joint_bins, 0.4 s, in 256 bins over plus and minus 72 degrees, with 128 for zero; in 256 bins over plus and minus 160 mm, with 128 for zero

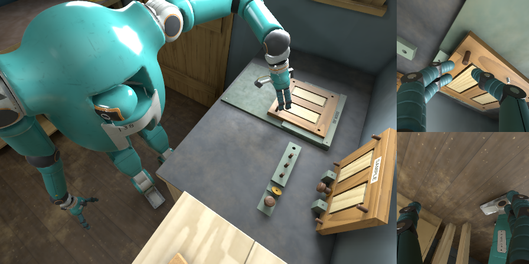R joints -9 7 41 30 -106 30 -72, -34 -403 358, 23 4 -97, -78 61 -16, 126, tips 0 -75 146, 12 74 147, -12 74 147. L joints 16 88 -6 121 67 -76 -8, 426 442 931, 38 13 -92, -66 73 -17, 27, tips 0 22 145, 12 -21 147, -12 -24 147. Torso joints 470. Base. Camera 540 -124 1461, -39 39 -83, 72 70 -1

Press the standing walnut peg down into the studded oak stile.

128 128 128 128 128 128 128 255 128 128 128 128 128 128 128 128 128 155 120 108 126 125 107 122 54 128 128 128 128 128 128 128 129 128 128 128 128 128
